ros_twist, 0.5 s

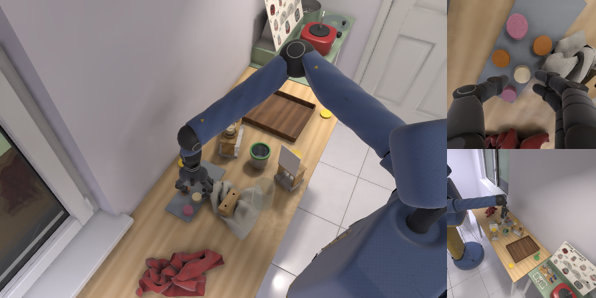R 695 170 71, 0 1 -100, -59 -81 0, 48, tips 0 -36 177, 15 34 178, -15 34 178. Base. Camera 27 481 1294, 51 -34 -79, -56 -83 0

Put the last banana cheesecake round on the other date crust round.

twist: {linear: {x: 0.001, y: 0.001, z: -0.035}, angular: {x: 0.00, y: 0.00, z: 0.00}}
gripper: {position: 0.048}
thumb: {thumb_x: 0.000, thumb_y: 0.000, thumb_z: 0.000}
index: {index_x: 0.000, index_y: 0.000, index_z: 0.000}
middle: {middle_x: 0.000, middle_y: 0.000, middle_z: 0.000}
cmd_vel: {linear: {x: 0.000, y: 0.000}, angular: {z: 0.000}}
